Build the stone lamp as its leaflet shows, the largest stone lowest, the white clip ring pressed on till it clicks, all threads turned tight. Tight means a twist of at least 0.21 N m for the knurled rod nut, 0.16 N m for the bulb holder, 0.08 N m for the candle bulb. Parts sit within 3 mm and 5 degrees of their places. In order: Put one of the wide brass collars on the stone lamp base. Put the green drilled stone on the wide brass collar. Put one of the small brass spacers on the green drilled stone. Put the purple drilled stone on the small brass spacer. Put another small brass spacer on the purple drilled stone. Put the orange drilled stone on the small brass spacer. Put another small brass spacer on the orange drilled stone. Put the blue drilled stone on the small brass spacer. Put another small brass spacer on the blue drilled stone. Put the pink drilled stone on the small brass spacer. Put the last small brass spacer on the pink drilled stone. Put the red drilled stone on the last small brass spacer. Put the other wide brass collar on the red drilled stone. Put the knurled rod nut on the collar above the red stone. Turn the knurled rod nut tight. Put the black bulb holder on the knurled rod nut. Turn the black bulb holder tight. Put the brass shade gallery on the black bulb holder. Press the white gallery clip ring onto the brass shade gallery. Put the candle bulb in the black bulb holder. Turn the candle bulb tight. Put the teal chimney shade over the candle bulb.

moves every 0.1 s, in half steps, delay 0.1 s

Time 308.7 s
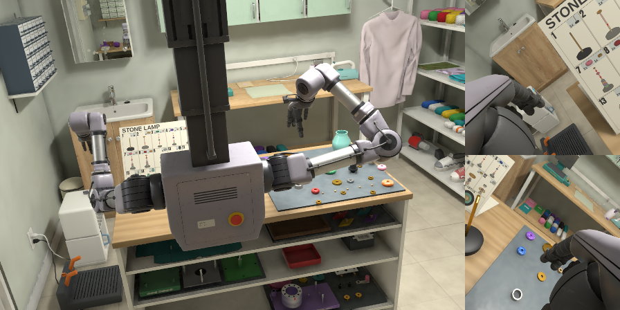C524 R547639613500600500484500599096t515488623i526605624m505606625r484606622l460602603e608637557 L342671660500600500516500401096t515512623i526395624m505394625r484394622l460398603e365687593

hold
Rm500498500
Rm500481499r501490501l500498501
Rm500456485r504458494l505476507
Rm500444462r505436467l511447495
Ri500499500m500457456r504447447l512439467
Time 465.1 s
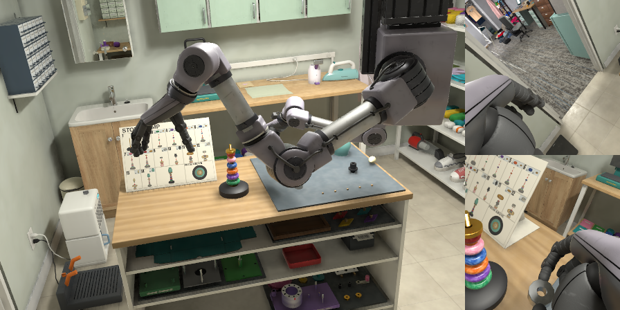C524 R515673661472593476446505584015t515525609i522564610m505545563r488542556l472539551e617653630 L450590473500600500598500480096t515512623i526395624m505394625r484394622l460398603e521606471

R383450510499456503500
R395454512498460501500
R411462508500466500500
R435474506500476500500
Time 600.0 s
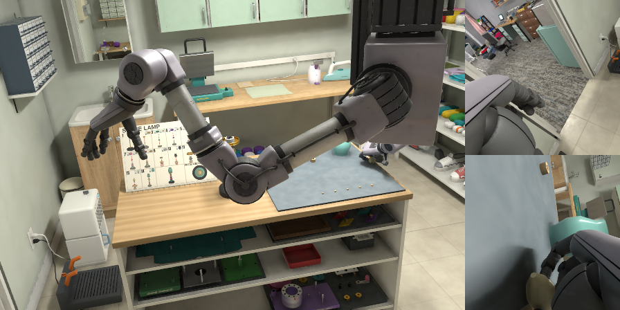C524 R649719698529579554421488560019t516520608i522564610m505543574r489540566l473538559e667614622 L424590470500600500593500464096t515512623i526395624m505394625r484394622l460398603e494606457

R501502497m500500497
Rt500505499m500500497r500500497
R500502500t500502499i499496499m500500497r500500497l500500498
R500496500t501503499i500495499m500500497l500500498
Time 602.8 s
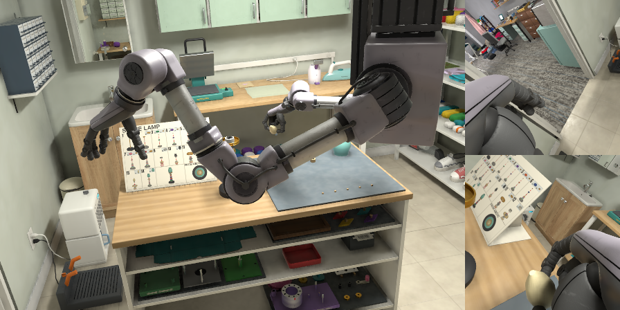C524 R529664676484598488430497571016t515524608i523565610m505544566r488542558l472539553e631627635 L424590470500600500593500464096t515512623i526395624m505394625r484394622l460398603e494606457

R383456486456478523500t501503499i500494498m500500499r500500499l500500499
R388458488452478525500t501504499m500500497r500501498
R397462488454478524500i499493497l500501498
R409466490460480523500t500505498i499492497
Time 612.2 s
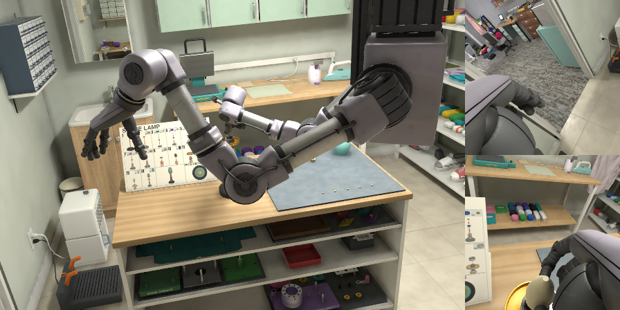C524 R484653656466593517556506583015t513525608i523565609m505545563r488542556l472540551e554633589 L424590470500600500593500464096t515512623i526395624m505394625r484394622l460398603e494606457

R494502501501588497500t502504499i500496498
R496502502499572498500t500499500i500499500r500499500
R499502503499544498500i500499500r500499500
R500500504499520498500t501498500i500500501
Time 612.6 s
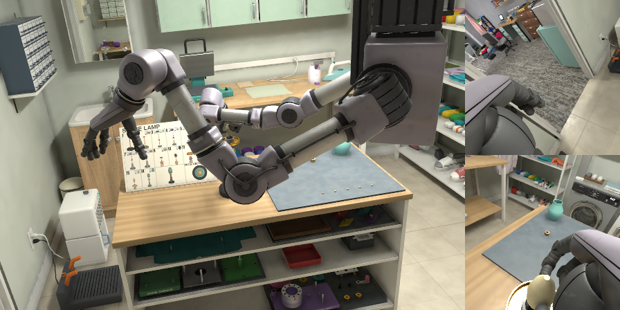C524 R484653656483592534594505533015t513525607i523567609m505545563r488543556l472540551e539613593 L424590470500600500593500464096t515512623i526395624m505394625r484394622l460398603e494606457

Rt501498501i500501500
Rt501498501
R501502502500500500500t501494501i500505500m500500501r500500501l500500501
Rt502494500i501506500m500499505r500499505l500499504
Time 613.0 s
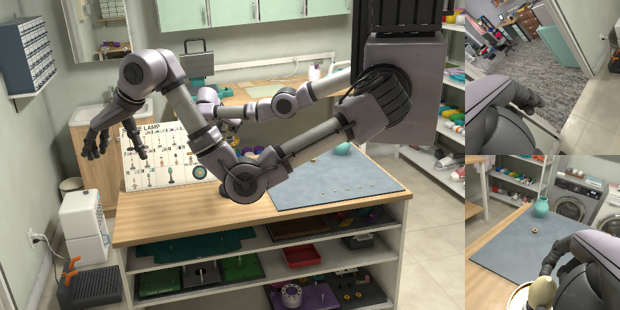C524 R484653656487593535597504524019t513523608i523568609m505545563r488542556l472540551e536607595 L424590470500600500593500464096t515512623i526395624m505394625r484394622l460398603e494606457

Rm500498507
Rt501500500i500502500m500498508r500499506l500499505
R501498497500480500500t501503500m500500506r500499505l500499504
R503496496500456500500m500501504r500499504l500499504
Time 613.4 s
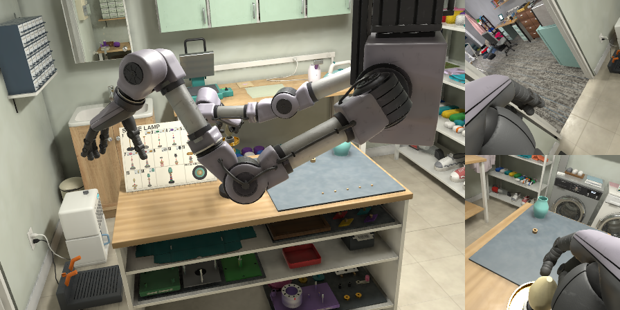C524 R484653656487593536597504524026t515517608i523573609m505543569r489541561l473539555e536607595 L424590470500600500593500464096t515512623i526395624m505394625r484394622l460398603e494606457

R508496494500442500500m500501503r500500503
R507494497500432500500
R505498502500414500500
R506500508500398500500
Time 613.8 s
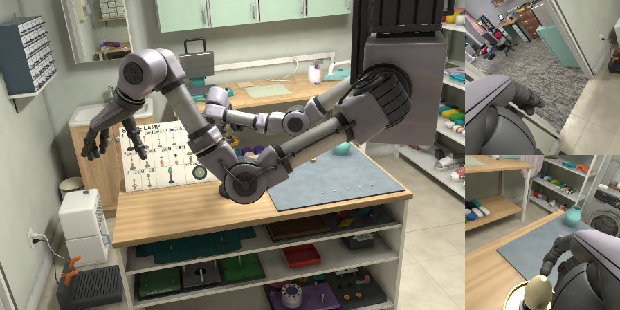C524 R485652655474593527580505559023t515520608i523573610m505543574r489540566l473538559e546625589 L424590470500600500593500464096t515512623i526395624m505394625r484394622l460398603e494606457

R505500511503390501500
R502498510501390502500
R500500509501390502500
R498498510501392502500
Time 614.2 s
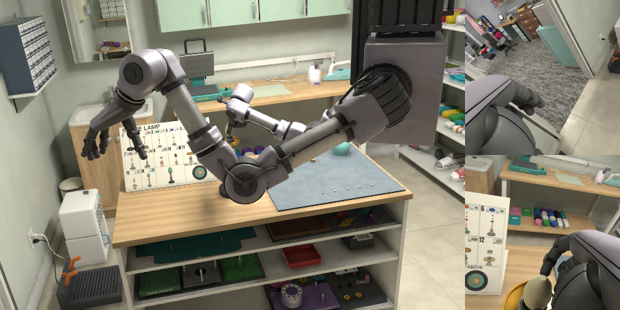C524 R485653656463593501516505599023t515520608i523573610m505543574r489540566l473538559e563640591 L424590470500600500593500464096t515512623i526395624m505394625r484394622l460398603e494606457

R495498509501390502500
R493498508498390501500
R492498506498392501500
R492498506496390502500
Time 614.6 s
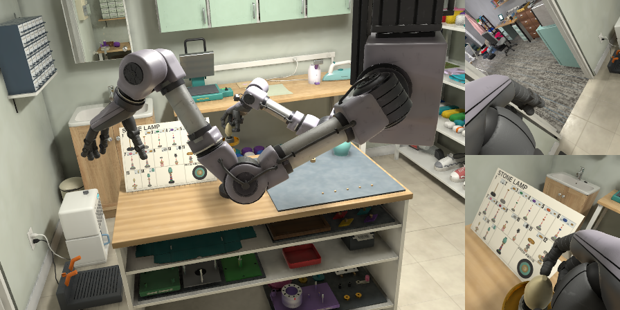C524 R484653656476593473433504574023t515520608i523573610m505543574r489540566l473538559e576638614 L424590470500600500593500464096t515512623i526395624m505394625r484394622l460398603e494606457

R491498504496390502500
R492498502496396502500t500502500i500497500
R493500499498408501500t500504500i500495500
R496504495498420501500t500504500
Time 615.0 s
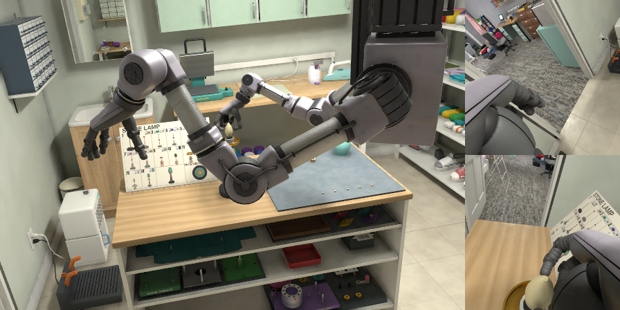C524 R484653657499593463401505515023t516520608i523573610m505543574r489540566l473538559e570626624 L424590470500600500593500464096t515512623i526395624m505394625r484394622l460398603e494606457

R497502493498438501500t500503500i500495500
R499500494500468500500t500501500i500495500
Rt500498500i500499500
Rt500502499i500497498m500500499r500500499l500500499
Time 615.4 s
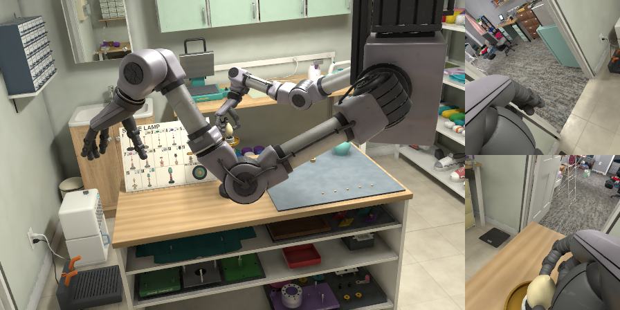C524 R484653656515593465404504471017t515523609i523567610m505543574r489540566l473538559e557611627 L424590471500600500593500464096t515512623i526395624m505394625r484394622l460398603e494606457

R502502499500510500500t501507498i500494497m500500497r500500497l500500497
R503502501500532500500t501509498i499491496
R504502503500558500500t501507498i500494497m500500497r500500497
R504502500500582500500t501507498i499493497m500500497r500500497l500500498
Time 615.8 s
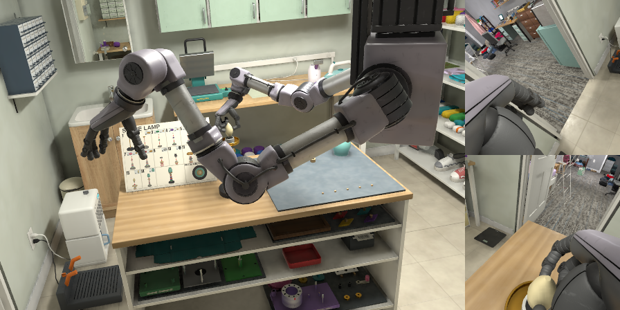C524 R484653656511593464402504480016t515524608i523566609m505544571r489540564l473538557e560615626 L424590470500600500593500464096t515512623i526395624m505394625r484394622l460398603e494606457

R506502499500600500500m500500497l500500498
R508502498500606500500t501509498i499490497m500500497r500500497l500500498
R507502497498608501500m500500497r500501497l500501498
R505502496499608503500
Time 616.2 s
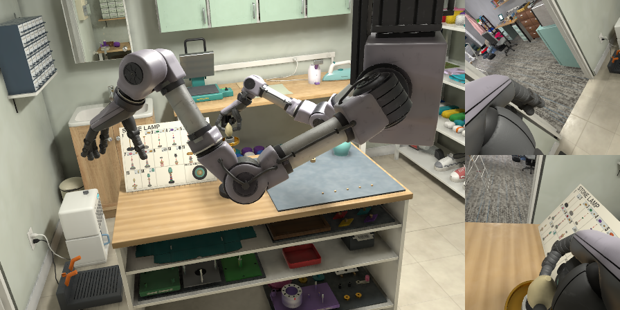C524 R484653656487593465411505546015t515525608i523566609m505544568r489540560l473538555e576634619 L424590470500600500593500464096t515512623i526395624m505394625r484394622l460398603e494606457

R505504496501608502500t502509497m500500497r500501497l500501498
R504504494502608499500
R504504494501610497500
R503504492501610497500m500501498r500501499l500501498
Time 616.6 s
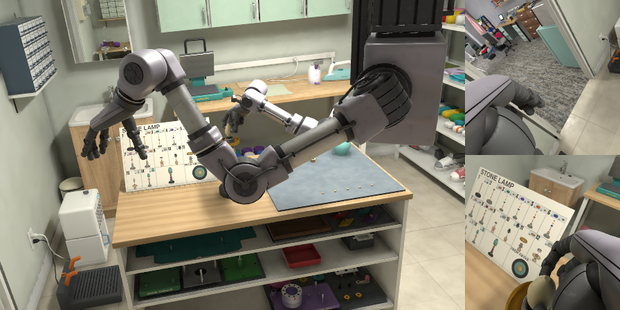C524 R484653656465592484470505595015t515525608i523566610m505544564r488541557l473539553e571642600 L424590470500600500593500464096t515512623i526395624m505394625r484394622l460398603e494606457

R500504491502612499500
R498504492502610499500
R498502492501608497500
R497502493499606498500
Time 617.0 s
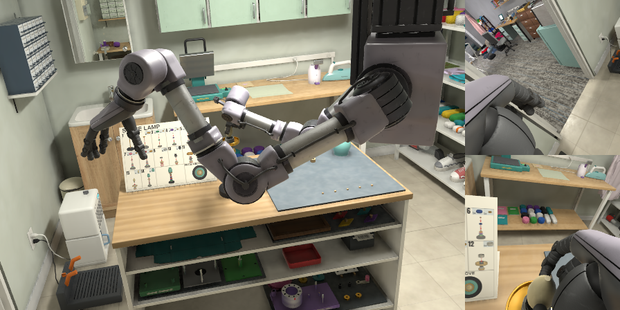C524 R484653656464592514547505588015t515525608i523566610m505545563r488542556l472540551e556635589 L424590470500600500593500464096t515512623i526395624m505394625r484394622l460398603e494606457

R495504494500598500500t501506498i499493497
R496502495500578500500t501502499i500498499
R498502496499558498500t500499500i500500501
R501502497499532498500i500500501
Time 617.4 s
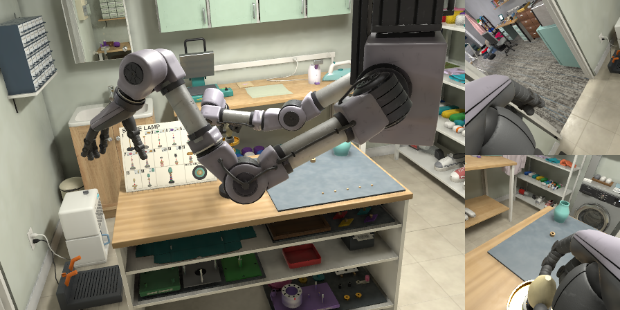C524 R484653656481592533592505538015t515525608i523567610m505545563r488542556l472540551e540615592 L424590471500600500593500464096t515512623i526395624m505394625r484394622l460398603e494606457

Rt500498500i500499500
R502502499500502500500t500498500i500500499
R500500500t500496500i500503499
Rt500494500i500506499m500499504r500499503l500499503
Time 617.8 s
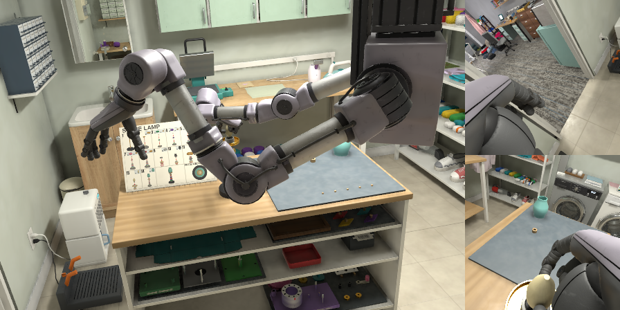C524 R484654656487593536597504524018t515523608i523568610m505545563r488542556l472540551e536607594 L424590470500600500593500464096t515512623i526395624m505394625r484394622l460398603e494606457

Rt501496500i501506499m500499506r500498506l500499504
Rt500499501i500503500m500500507r500497507l500499505
R500500500500488500500t501501500m500500506r500499506l500499505
R502498499500464500500m500500506r500500504l500499504
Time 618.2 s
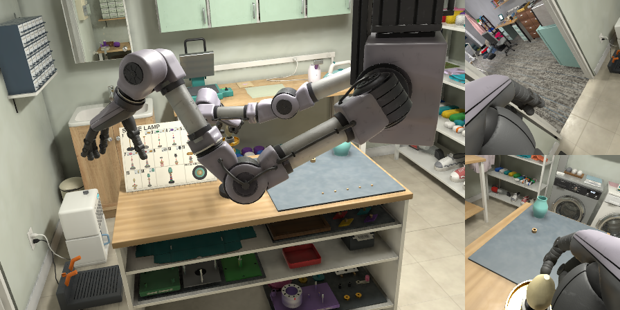C524 R484654656487592536597504524026t515518608i523574609m505544568r489540561l473539554e536607594 L424590470500600500593500464096t515512623i526395624m505394625r484394622l460398603e494606457

R506496499500446500500t500501500i500499500r500500503l500499503
R509494500500436500500r500500502
R506496504500418500500l500500501
R505500506500402500500l500500501
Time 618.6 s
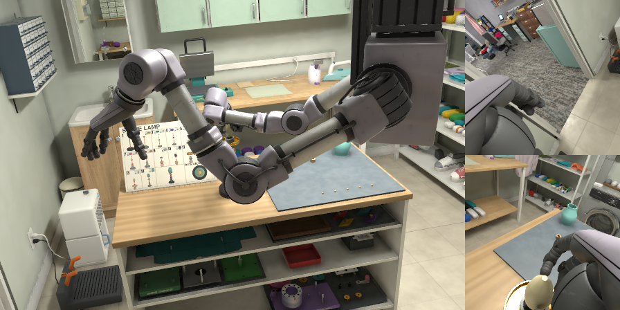C524 R485653655473593526578505562024t515520608i523573609m505544574r489540566l473538559e549628589 L424590470500600500593500464096t515512623i526395624m505394625r484394622l460398603e494606457

R506500508503394501500
R502498510503392501500
R501498511501392502500
R498498510498392501500
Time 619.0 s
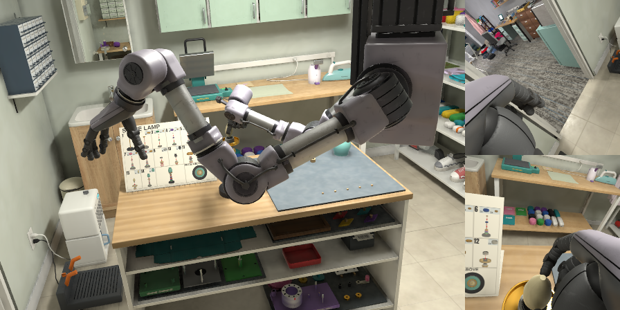C524 R485653656463593504522504598024t515520608i523573609m505544574r489540566l473538560e562639590 L424590470500600500593500464096t515512623i526395624m505394625r484394622l460398603e494606457

R498500510500390500500
R493498508499390503500
R493498508498388501500
R492498506498390501500
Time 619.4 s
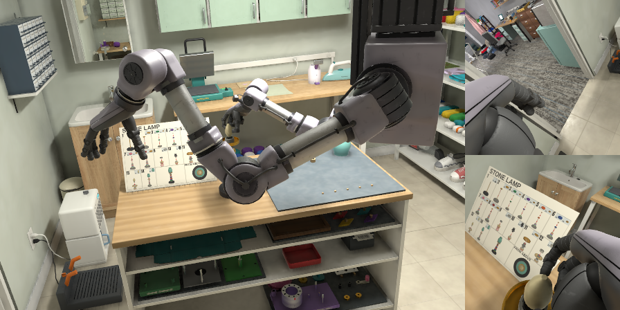C524 R485653656471593477445504584023t515520608i523573609m505544574r489540566l473538560e575641607 L424590470500600500593500464096t515512623i526395624m505394625r484394622l460398603e494606457

R491498504496392502500
R491498504496396502500t500502500i500498500
R492498502498404501500t500505500i499495500
R494502496498418501500
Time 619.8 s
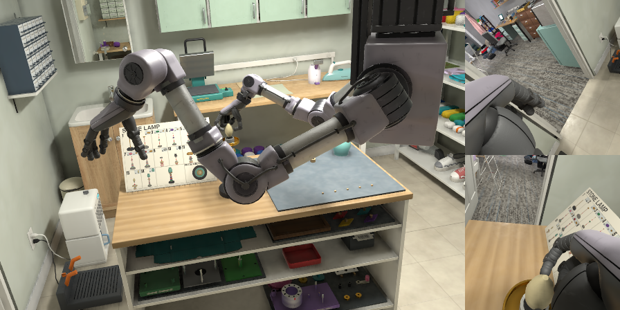C524 R484653657497593463402505520023t515520608i523573609m505544574r489540566l473538560e572628623 L424590470500600500593500464096t515512623i526395624m505394625r484394622l460398603e494606457

R497504493498430501500i499495500
R497502495498458501500t500499500i499495500
R500500496500484500500t501500499i500498499
Rt501505498i500496498m500500497r500500497l500500498
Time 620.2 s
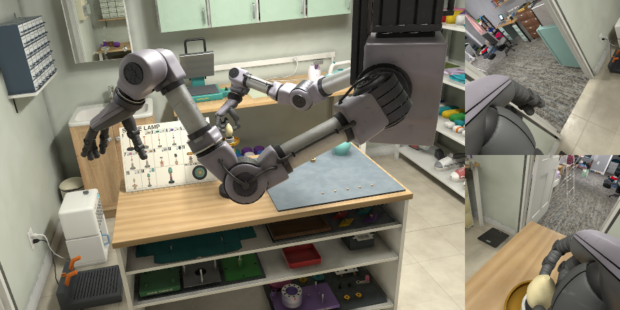C524 R484653656514592465404504471018t515523609i523567610m505544574r489540566l473538560e557611627 L424590470500600500593500464096t515512623i526395624m505394625r484394622l460398603e494606457

R502500499502506499500t501509497i499493496
R503500501500526500500m500500497r500500497l500500497
R504502503500548500500t501508498i500492497m500500497r500500497
R504502503500576500500t501505499i500495499m500500497r500500497l500500498
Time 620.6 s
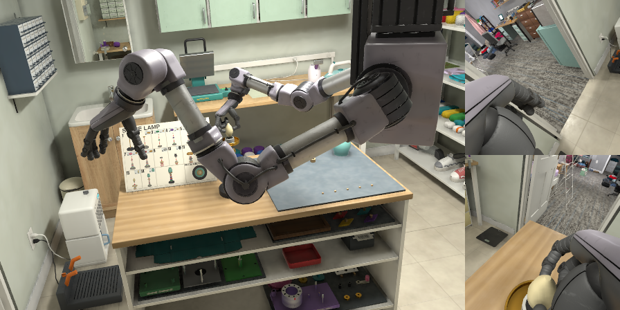C524 R484654656512593465403504478016t515525608i523566609m505544571r489540563l473538558e560614626 L424590470500600500593500464096t515512623i526395624m505394625r484394622l460398603e494606457

R504502500500594500500t501506499i499493498m500500497l500500498
R507502497500606500500t501507498m500500497r500500497l500500498
R505502497498610501500t501508498i499491497m500500497l500500498
R505502497499608503500t501509497i499490496m500500497r500501497l500501498
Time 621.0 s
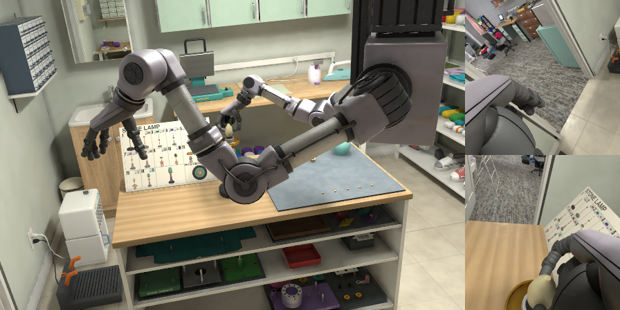C524 R484654656489593464409505540015t515525608i523566609m505544567r489540560l473538555e575633620 L424590470500600500593500464096t515512623i526395624m505394625r484394622l460398603e494606457

R505502496500606500500t502509497m500500497l500501498
R505504496502608499500l500501498
R504502494502610499500m500501498r500501499l500501498
R501502493501610497500
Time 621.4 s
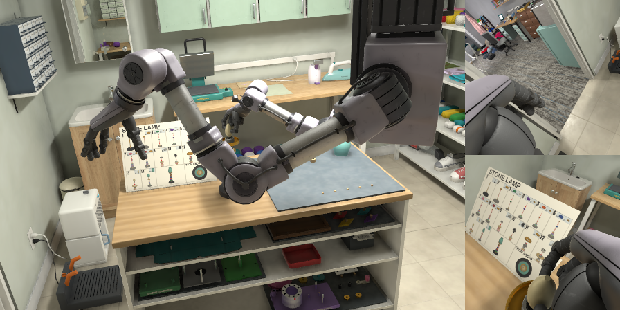C524 R484654656466592482465505593015t515525608i523566609m505544564r488541557l473539553e573642601 L424590470500600500593500464096t515512623i526395624m505394625r484394622l460398603e494606457

R499502494501610497500
R499502494501608497500r500501499l500501499
R498502492501608497500
R497502493501608497500
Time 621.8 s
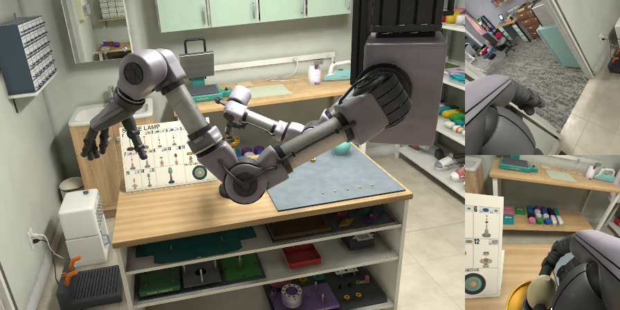C524 R484654656463592511542505591015t515525608i523566609m505545563r488542556l472540551e558636589 L424590470500600500593500464096t515512623i526395624m505394625r484394622l460398603e494606457

R495502494499600498500t501507498i499492497
R496502495499584498500t501503499i500496499
R498502496499564498500t500499500i500499500
R499500498499540498500i500501500
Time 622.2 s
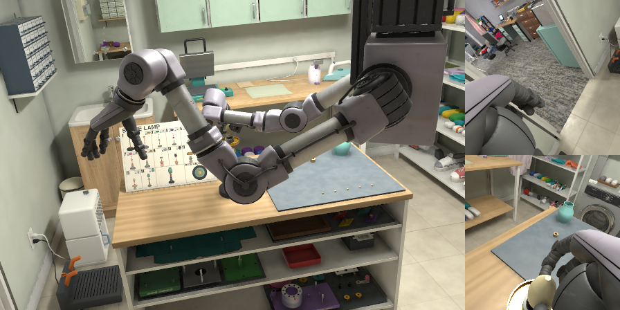C524 R484654656480592533591505541015t514525608i523567610m505545563r488543556l472540550e541617592 L424590471500600500593500464096t515512623i526395624m505394625r484394622l460398603e494606457

Rt500498500
Ri500501500
R502502499500500500500t500497500i500502500
Rt500494502i500505500m500499502r500499502l500499502
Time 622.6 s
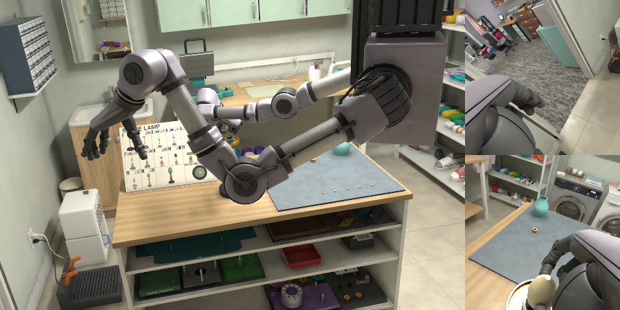C524 R484654656487593535597504524019t515523608i523569610m505545563r488543556l472540550e536607594 L424590470500600500593500464096t515512623i526395624m505394625r484394622l460398603e494606457

Rt501495501m500499506r500499505l501498505
R500498500500498500500t501498500r500499505l501497506
R500498500500480500500t501501499m500500506r500499505l500498505
R504496498500456500500m500500506r500499505l500500504
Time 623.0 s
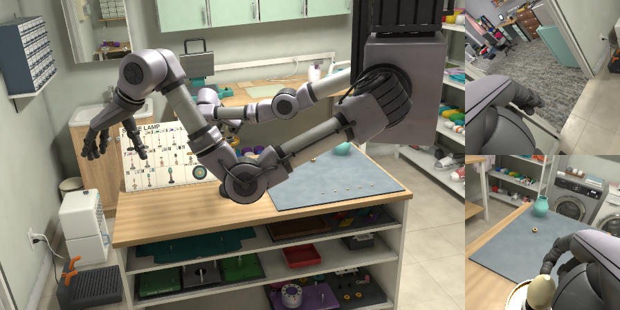C524 R484654656487592536597504524025t515518609i523573610m505544568r488541560l473538555e536608594 L424590470500600500593500464096t515512623i526395624m505394625r484394622l460398603e494606457

R507496497500442500500r500499505
R509496500500432500500m500500503l500500502
R506498504500414500500
R506500508502400499500m500500501
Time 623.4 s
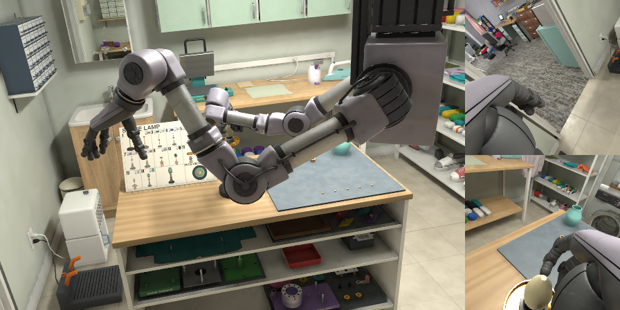C524 R485653655474593527580505560024t516519608i523573610m505544573r489540565l473538559e546625589 L424590470500600500593500464096t515512623i526395624m505394625r484394622l460398603e494606457

R505500511503394501500
R501498511501390502500
R500498509500390500500
R498498510500388500500
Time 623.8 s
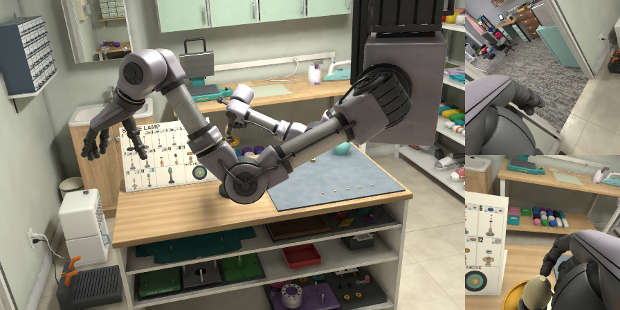C524 R485653656463593502517505598024t516520608i523573610m505544574r489540566l473537559e563640591 L424590470500600500593500464096t515512623i526395624m505394625r484394622l460398603e494606457

R495500509499392503500
R493500508499390503500
R492498506498392501500
R492496506498390501500
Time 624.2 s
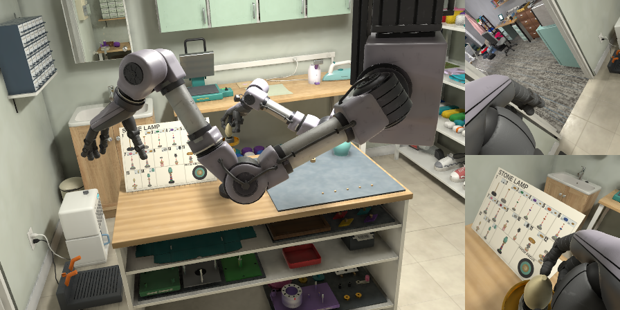C524 R485653656473593475440504580024t516520608i523573610m505544574r489540566l473537559e576641609 L424590470500600500593500464096t515512623i526395624m505394625r484394622l460398603e494606457

R492496506498390501500
R493498503496398502500t500503500i500497500
R493502499496412500500t500505500i500495500
R494504496497424499500i500495500
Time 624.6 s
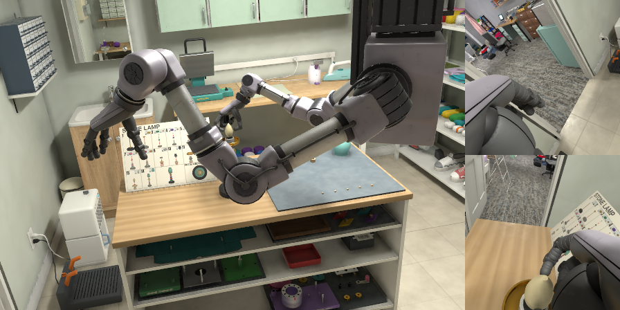C524 R484653657499593463401504514023t516520608i523573610m505544574r489540566l473537559e570627624 L424590470500600500593500464096t515512623i526395624m505394625r484394622l460398603e494606457

R496504491498438501500i500495500
R497500495500466500500t500499501i500495500
R501500497t500497500i500499500
Rt500501499i500497498m500500499r500500499
